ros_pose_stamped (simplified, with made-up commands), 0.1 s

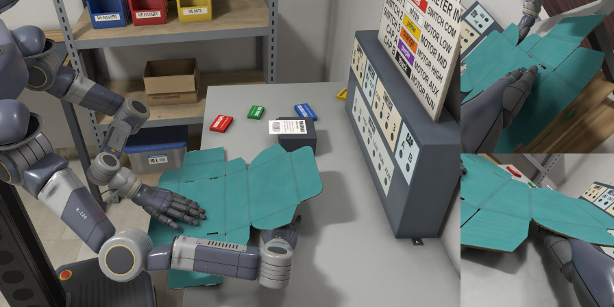R 600 -336 773, 15 31 -94, 41 84 35, 30, tips 56 104 74, 27 144 96, 4 153 102, -17 144 98, -39 121 88. L 350 -180 763, 23 -13 -97, -84 48 -26, 32, tips 55 -104 75, 27 -145 96, 4 -157 97, -18 -147 95, -39 -121 88. Base. Camera 340 -991 1614, 18 77 -61, 96 -26 -4
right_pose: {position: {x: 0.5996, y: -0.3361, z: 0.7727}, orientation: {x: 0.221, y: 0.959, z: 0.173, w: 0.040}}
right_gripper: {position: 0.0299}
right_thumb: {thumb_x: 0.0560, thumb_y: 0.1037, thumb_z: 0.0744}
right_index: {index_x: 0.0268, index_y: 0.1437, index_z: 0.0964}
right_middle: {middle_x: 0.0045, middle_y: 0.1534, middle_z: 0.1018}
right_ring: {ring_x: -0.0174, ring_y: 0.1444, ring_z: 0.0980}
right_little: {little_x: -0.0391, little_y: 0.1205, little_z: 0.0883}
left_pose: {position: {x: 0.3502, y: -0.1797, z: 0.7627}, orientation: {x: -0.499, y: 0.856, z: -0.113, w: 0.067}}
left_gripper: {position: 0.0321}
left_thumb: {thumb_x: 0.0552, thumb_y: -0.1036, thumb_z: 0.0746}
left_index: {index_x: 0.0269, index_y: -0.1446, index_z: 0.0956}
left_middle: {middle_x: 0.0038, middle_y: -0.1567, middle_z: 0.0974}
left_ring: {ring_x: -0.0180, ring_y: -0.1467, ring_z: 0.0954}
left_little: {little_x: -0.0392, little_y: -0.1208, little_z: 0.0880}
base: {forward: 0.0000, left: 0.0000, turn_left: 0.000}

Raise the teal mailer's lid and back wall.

right_pose: {position: {x: 0.5818, y: -0.3240, z: 0.7896}, orientation: {x: 0.175, y: 0.970, z: 0.167, w: 0.030}}
right_gripper: {position: 0.0304}
right_thumb: {thumb_x: 0.0556, thumb_y: 0.1037, thumb_z: 0.0746}
right_index: {index_x: 0.0269, index_y: 0.1435, index_z: 0.0962}
right_middle: {middle_x: 0.0046, middle_y: 0.1535, middle_z: 0.1016}
right_ring: {ring_x: -0.0173, ring_y: 0.1446, ring_z: 0.0979}
right_little: {little_x: -0.0396, little_y: 0.1229, little_z: 0.0852}
left_pose: {position: {x: 0.3488, y: -0.1783, z: 0.7499}, orientation: {x: -0.500, y: 0.860, z: -0.088, w: 0.052}}
left_gripper: {position: 0.0173}
left_thumb: {thumb_x: 0.0552, thumb_y: -0.1038, thumb_z: 0.0745}
left_index: {index_x: 0.0268, index_y: -0.1424, index_z: 0.0983}
left_middle: {middle_x: 0.0058, middle_y: -0.1437, middle_z: 0.1114}
left_ring: {ring_x: -0.0171, ring_y: -0.1421, ring_z: 0.1008}
left_little: {little_x: -0.0398, little_y: -0.1230, little_z: 0.0850}
base: {forward: 0.0000, left: 0.0001, turn_left: 0.000}
